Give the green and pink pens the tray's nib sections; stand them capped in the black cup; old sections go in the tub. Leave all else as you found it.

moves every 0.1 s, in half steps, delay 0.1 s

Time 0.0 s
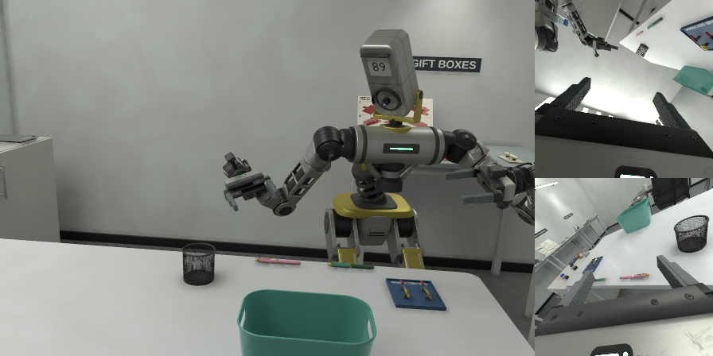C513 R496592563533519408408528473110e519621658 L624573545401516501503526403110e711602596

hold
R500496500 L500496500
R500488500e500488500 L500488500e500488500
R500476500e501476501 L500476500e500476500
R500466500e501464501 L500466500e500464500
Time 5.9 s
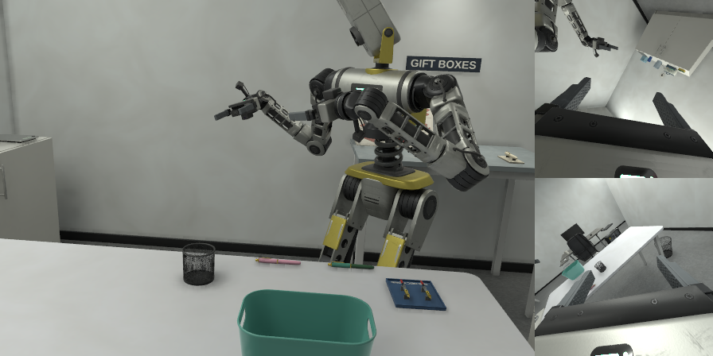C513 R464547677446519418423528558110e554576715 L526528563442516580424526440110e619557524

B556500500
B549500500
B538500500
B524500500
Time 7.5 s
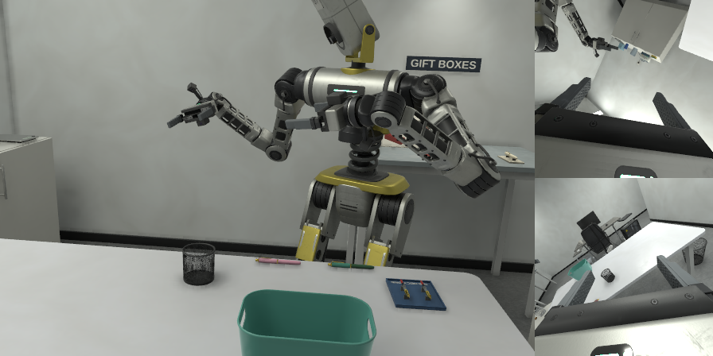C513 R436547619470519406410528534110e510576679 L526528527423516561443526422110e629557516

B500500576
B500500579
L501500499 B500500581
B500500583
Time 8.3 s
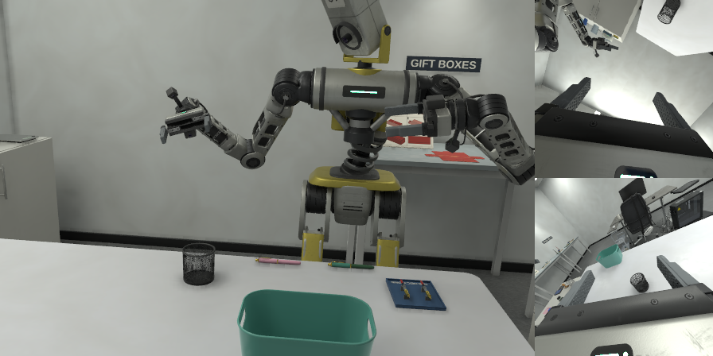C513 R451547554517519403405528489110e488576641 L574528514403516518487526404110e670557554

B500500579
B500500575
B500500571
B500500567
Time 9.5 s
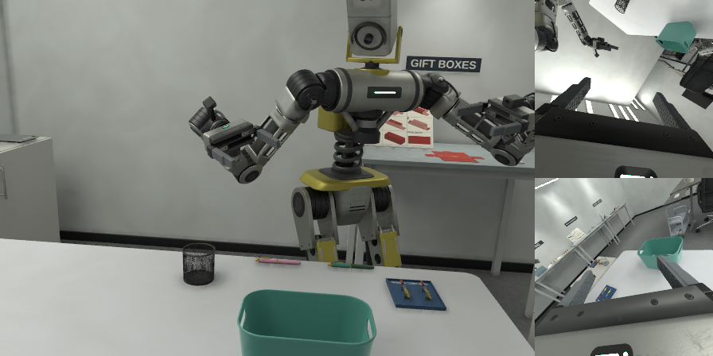C513 R498547501563519424423528443110e487576598 L624528528407516468535526410110e689557606

R499500501 L499500499
hold
hold
hold
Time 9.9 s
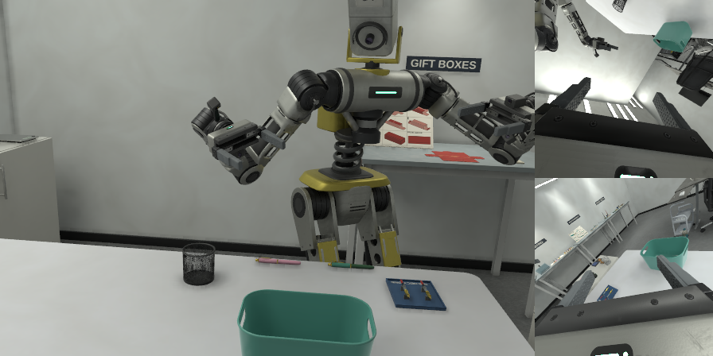C513 R499547501564519425423528442110e487576597 L625528528407516467537526411110e689557607

R514512506500494503460 L497512497501500499460
R531528514500488508460 L493526496501498496460
R552550524501480516460 L487548493501496493460
R569570532501472521460 L484564490501494490460
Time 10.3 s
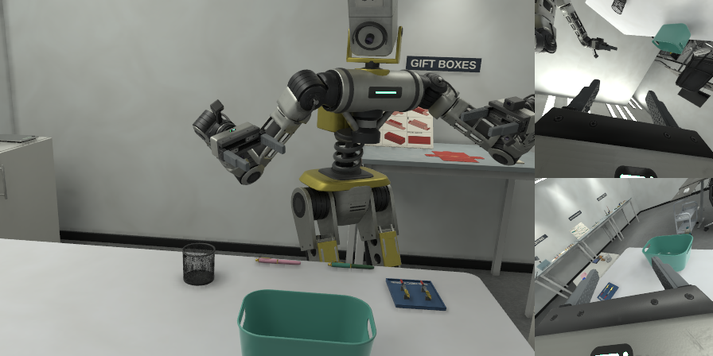C513 R503551503567522429426525438068e489577599 L624532527408518466538526411057e688558608

R578586538501464527465 L483574489503494489470
R575596541501462530500 L480578489504494487500
R571600542501460530500 L480580489504494487500
R569602544503460528500 L483580489503494486500
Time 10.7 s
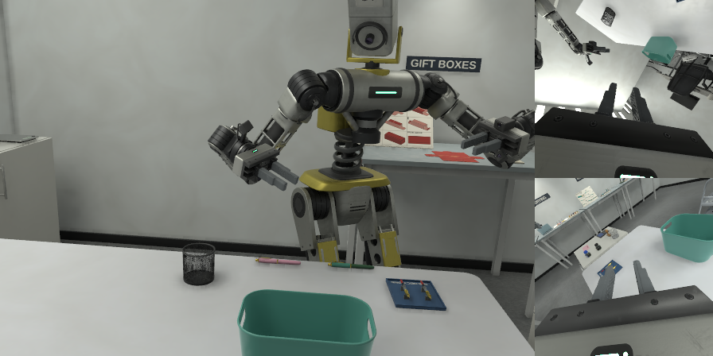C513 R518567510576535446438514423034e492577603 L621546525411525463543525413026e687561610

R568602548503460528500 L484580487503492486500
R565600554501460530500 L483580489504492487500
R561596558501460530500 L484580490504494487500
R559592562503462528500e503498511 L486580489504494487500
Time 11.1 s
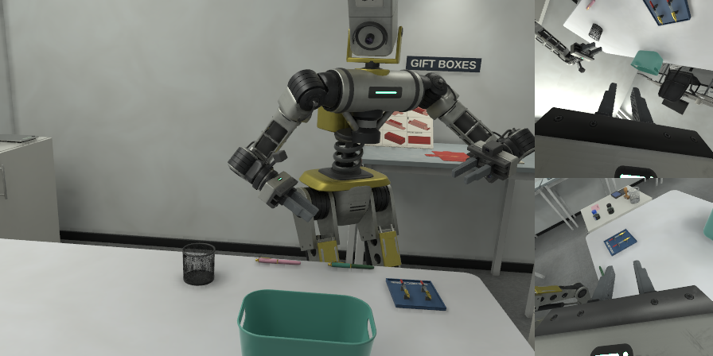C513 R535592521579555473465503406034e492576607 L616565523416536459550522416026e684565611

R555586564503466525500 L486580489504492487500
R550578561501470521500 L486580492503492486500
R537562545501478516500 L489578492501494487500
R525544528501488510500 L489572492503494489500
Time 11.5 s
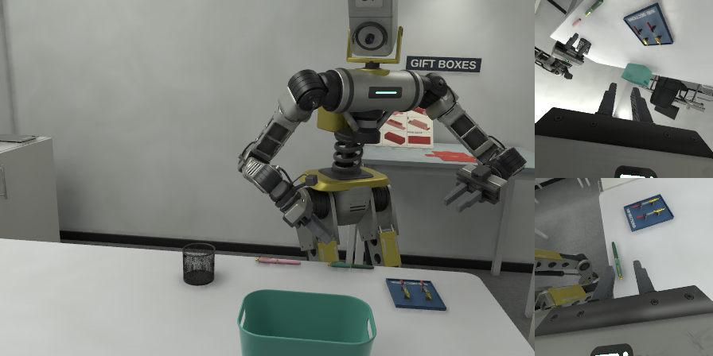C513 R545608533573567490487500401034e493576609 L614580521422544456556519419026e681568612

R516526513500494506500 L492554494503496492500
R507514504 L494534497501496493500
R503506500 L499518499
hold
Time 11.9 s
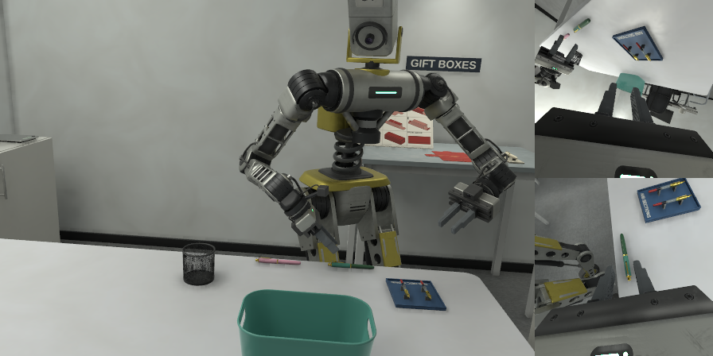C513 R549615537570571495493500400034e494576610 L612593519426550454560516421026e678570611

L500500500
hold
hold
R506510497
R511520497500502500500
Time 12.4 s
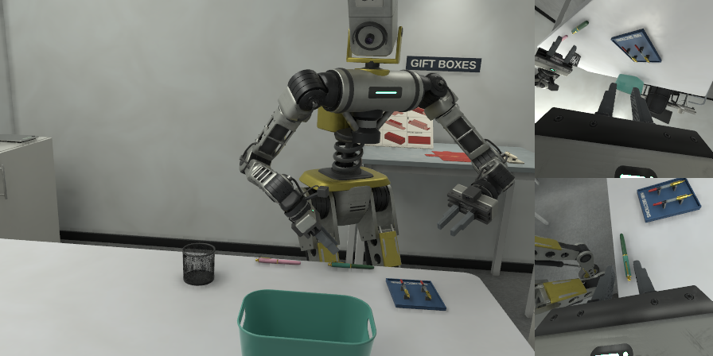C513 R549616537570571495493500400034e494576610 L612593519427550454560516422026e678571611

R518532496e523512500
R521538496
R520534497
R513526499
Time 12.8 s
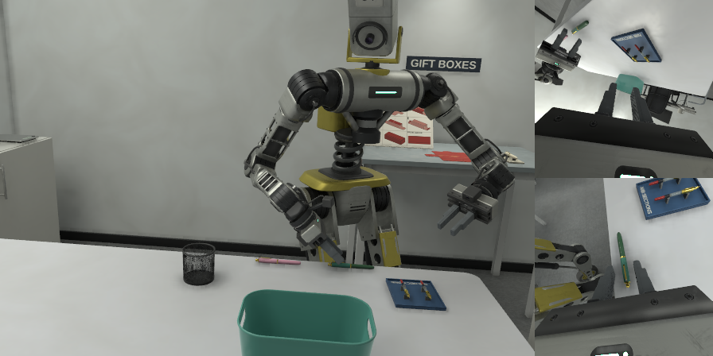C513 R554623536570571495492500400034e498579609 L612593519427550454560516422026e678570611

R510516499
R506508500
R503504500
R500502500501502499500
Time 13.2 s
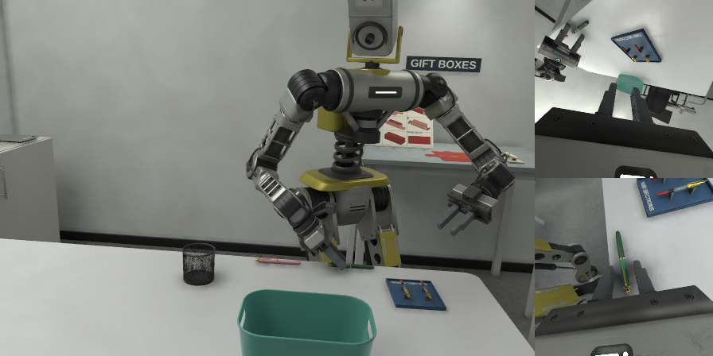C513 R555625536570571494492500400034e499579609 L612593519427550454560516422026e678570611

hold
R500500500500500500500
R500500500500500500466
hold
hold
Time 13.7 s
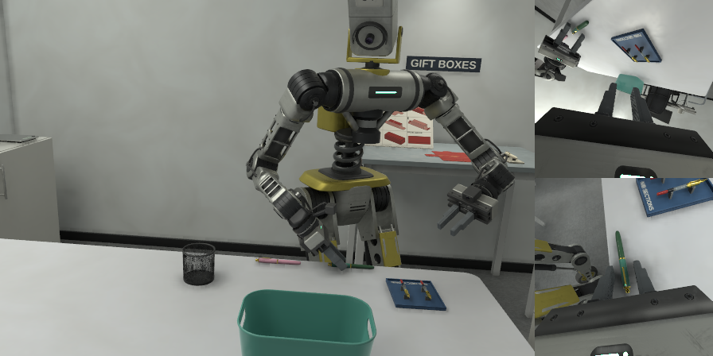C513 R555625536571571494491500400020e499579609 L612593519427550454560516422026e678570611

hold
hold
hold
R500490500 L500500500492508494500
R503480500500498500500 L500500500479516487500
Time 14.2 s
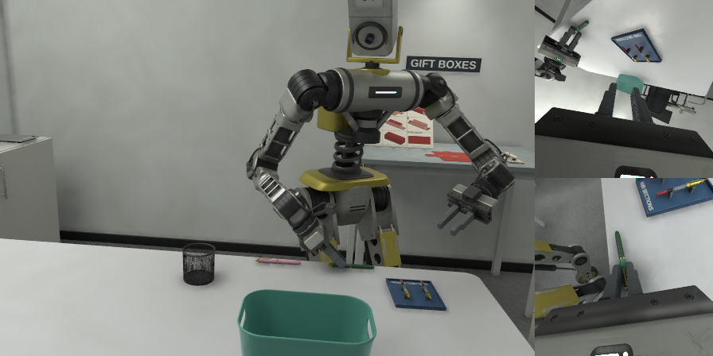C513 R555625536571571494491501400011e499579609 L612593519427550454560515421026e678570611

R514470491500494494500 L500500500462526476500
R533464479503488489500 L500500500446536466500
R557466463504478482500e513532422 L500500500436542462500
R578470450506470475500e530538394 L500500500435544460500
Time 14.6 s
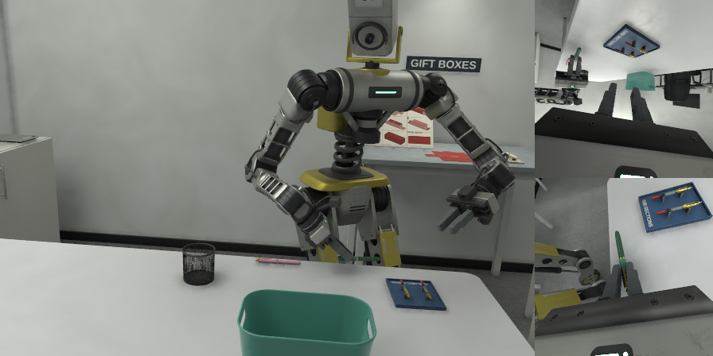C513 R562618532576565502501502400011e500583600 L612593519426550454536471411026e679570611

R586470442507466470500e542534376 L500500500433546459500
R585470438507462467500e552524366 L501498499432546458500
R581470433508460463500e563510360 L501500499432546458500
R576468432508460463500e572494360 L500500500432546458500
